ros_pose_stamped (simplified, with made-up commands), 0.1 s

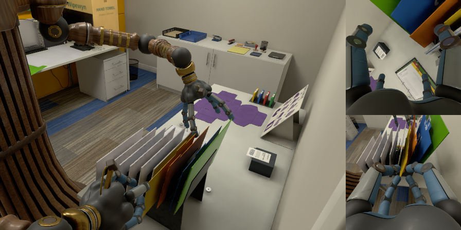R 761 -255 360, 10 88 -46, 69 -40 -61, 28, tips 0 -23 179, 24 0 179, 0 24 179, -24 0 178. L 854 204 347, 52 -10 -85, -20 -98 0, 195, tips 0 109 179, 110 0 179, 0 -110 179, -110 0 179. Base. Camera 988 -654 896, -27 81 -53, 93 35 6
right_pose: {position: {x: 0.7608, y: -0.2548, z: 0.3601}, orientation: {x: -0.803, y: -0.293, z: -0.231, w: 0.465}}
right_gripper: {position: 0.0277}
right_thumb: {thumb_x: 0.0000, thumb_y: -0.0234, thumb_z: 0.1791}
right_index: {index_x: 0.0239, index_y: -0.0002, index_z: 0.1788}
right_middle: {middle_x: -0.0003, middle_y: 0.0238, middle_z: 0.1792}
right_ring: {ring_x: -0.0239, ring_y: 0.0000, ring_z: 0.1784}
left_pose: {position: {x: 0.8539, y: 0.2039, z: 0.3473}, orientation: {x: 0.957, y: -0.097, z: 0.273, w: 0.026}}
left_gripper: {position: 0.1954}
left_thumb: {thumb_x: 0.0000, thumb_y: 0.1094, thumb_z: 0.1790}
left_index: {index_x: 0.1098, index_y: 0.0000, index_z: 0.1788}
left_middle: {middle_x: 0.0000, middle_y: -0.1098, middle_z: 0.1788}
left_ring: {ring_x: -0.1098, ring_y: 0.0000, ring_z: 0.1788}
base: {forward: 0.0000, left: 0.0000, turn_left: 0.000}

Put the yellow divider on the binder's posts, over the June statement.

right_pose: {position: {x: 0.7618, y: -0.2506, z: 0.3590}, orientation: {x: -0.808, y: -0.277, z: -0.222, w: 0.470}}
right_gripper: {position: 0.0273}
right_index: {index_x: 0.0236, index_y: -0.0003, index_z: 0.1785}
right_middle: {middle_x: -0.0003, middle_y: 0.0235, middle_z: 0.1790}
right_ring: {ring_x: -0.0239, ring_y: 0.0000, ring_z: 0.1785}
left_pose: {position: {x: 0.8537, y: 0.2036, z: 0.3475}, orientation: {x: 0.957, y: -0.097, z: 0.273, w: 0.026}}
left_thumb: {thumb_x: 0.0000, thumb_y: 0.1098, thumb_z: 0.1788}
left_index: {index_x: 0.1099, index_y: 0.0000, index_z: 0.1788}
left_middle: {middle_x: 0.0000, middle_y: -0.1099, middle_z: 0.1788}
left_ring: {ring_x: -0.1099, ring_y: 0.0000, ring_z: 0.1788}
